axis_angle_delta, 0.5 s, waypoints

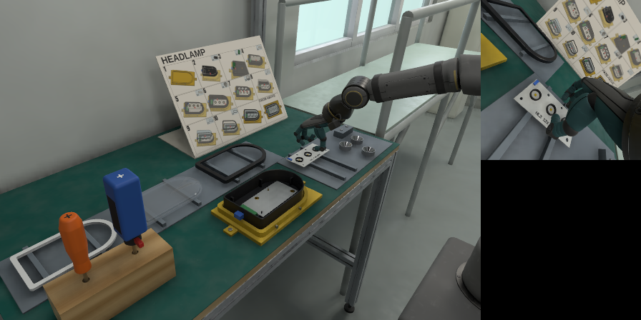R 568 -124 33, 0 0 -100, 100 1 0, 20, tips 13 16 90, 14 62 92, 5 37 62. Base. Camera 114 643 507, 59 -63 -51, -73 -69 1

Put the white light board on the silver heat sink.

position: 0.0 0.0 -2.6; rotation: -0.08 0.04 -1.00 0.6; gripper: 2.1; thumb: 0.0 0.0 0.0; index: 0.0 0.0 0.0; middle: 0.0 0.0 0.0
base: 0.0 0.0 0.0
